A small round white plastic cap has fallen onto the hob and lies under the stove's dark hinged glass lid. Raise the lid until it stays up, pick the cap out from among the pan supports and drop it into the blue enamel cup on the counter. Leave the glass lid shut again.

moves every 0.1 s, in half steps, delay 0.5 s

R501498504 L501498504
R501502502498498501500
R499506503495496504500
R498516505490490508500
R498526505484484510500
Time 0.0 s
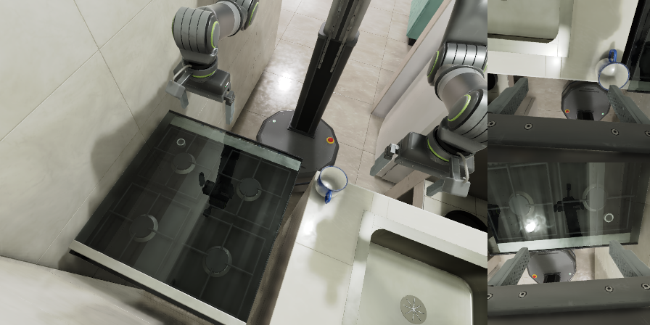C560 R481626357500600500407500537110e499597424 L590626313500600500407500537110e624597374

R497534510484478514500
R497540516485474518500
R499542522488472519500
R501540525489472521489
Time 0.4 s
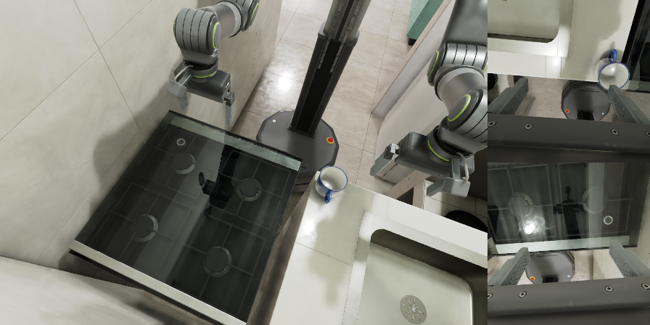C560 R481629357496600495405498532110e500600426 L590627313500600500407500537110e624597374

R501536527490472521500
R505534530490472521492
R507530531489472521500
R508526533489472521491
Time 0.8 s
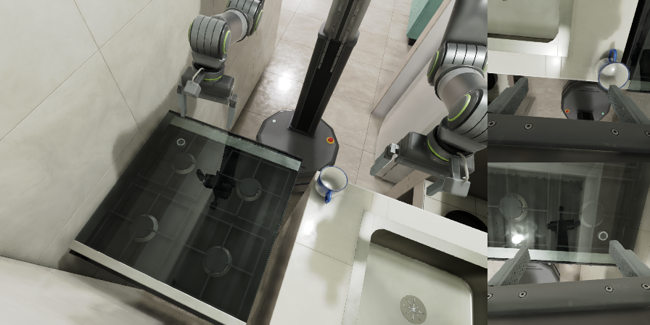C560 R480638361485597482402488513103e505610436 L590626313500600500407500537110e624597374

R508524533489472521500
R508524533489472521492
R510524533489472521500
R512522534489472523491
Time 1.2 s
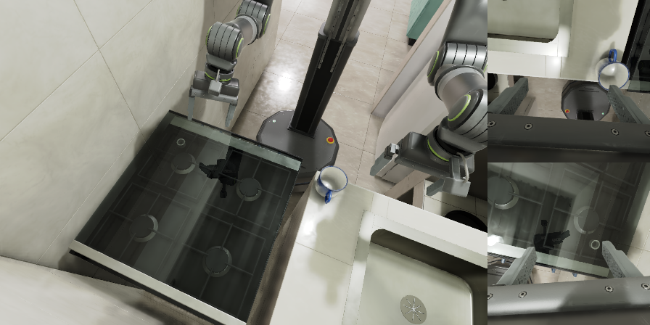C560 R481645366476593472404474496091e513620448 L590626313500600500407500537110e624597374

R512520534489472523500
R515522535489474523492
R514522533491474522500
R516520532491474522500
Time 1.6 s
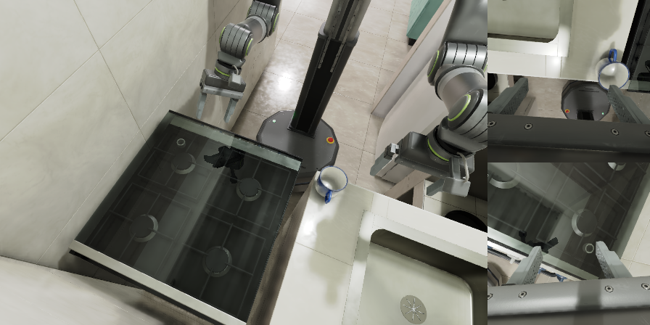C560 R483651374468584456414455476067e521627463 L590626313500600500407500537110e624597374

R515520531490474525500
R514522527490474525500
R514522520492474524500
R512524515492474524500
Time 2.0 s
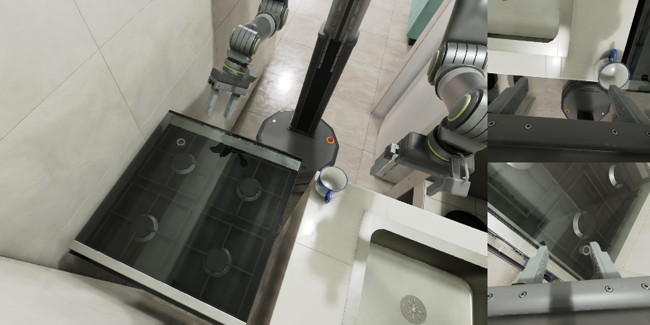C560 R486656380465576445427441465056e531631477 L591626313500600500407500537110e624597374

R508526505490474525500
R505528496490476525500
R502526489490478525500
R500524483491482522500
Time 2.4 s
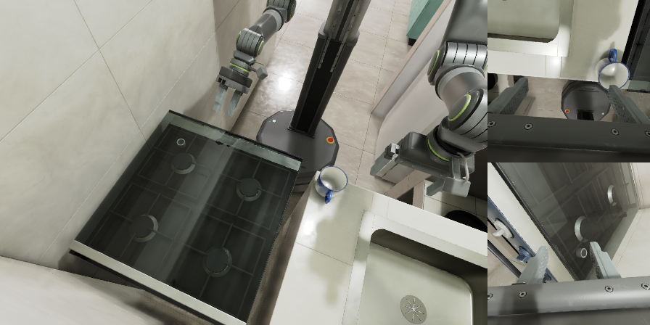C560 R489661386464564432451425456056e538631490 L591626313500600500407500537110e624597374

R499518485491488516500
R498508490493492511500
R501502496
R502500499499500503500
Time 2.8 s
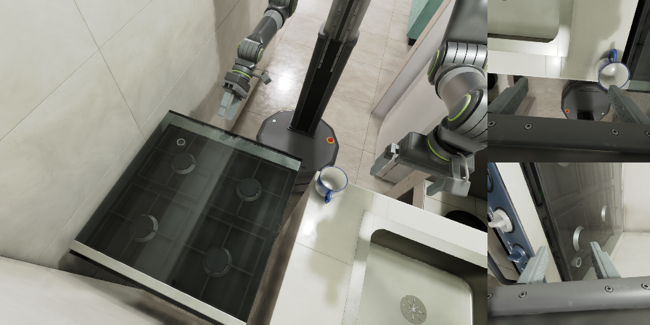C560 R490667385466553422472415455056e539631495 L590626313500600500407500537110e624597374

hold
hold
hold
hold
